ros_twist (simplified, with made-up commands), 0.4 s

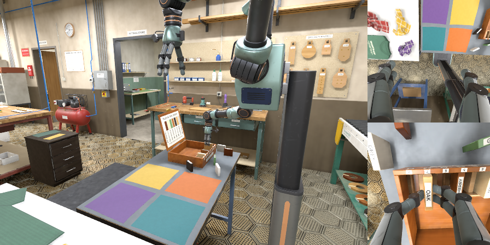R 456 -497 897, -1 1 -100, -2 100 1, 11, tips 0 -15 145, 12 13 146, -12 13 147. L 315 326 1462, 0 0 -100, 0 -100 0, 126, tips 0 75 145, 12 -74 147, -12 -74 147. Base. Camera -45 986 1458, 42 -87 -24, -90 -44 0

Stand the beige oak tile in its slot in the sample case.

right_twist: {linear: {x: -0.002, y: 0.000, z: -0.036}, angular: {x: 0.00, y: 0.00, z: 0.00}}
right_gripper: {position: 0.000}
right_thumb: {thumb_x: 0.000, thumb_y: 0.000, thumb_z: 0.000}
right_index: {index_x: 0.000, index_y: 0.000, index_z: 0.000}
right_middle: {middle_x: 0.000, middle_y: 0.000, middle_z: 0.000}
left_twist: {linear: {x: 0.000, y: 0.000, z: 0.000}, angular: {x: 0.00, y: 0.00, z: 0.00}}
left_gripper: {position: 0.126}
left_thumb: {thumb_x: 0.000, thumb_y: 0.000, thumb_z: 0.000}
left_index: {index_x: 0.000, index_y: 0.000, index_z: 0.000}
left_middle: {middle_x: 0.000, middle_y: 0.000, middle_z: 0.000}
cmd_vel: {linear: {x: 0.000, y: 0.000}, angular: {z: 0.000}}
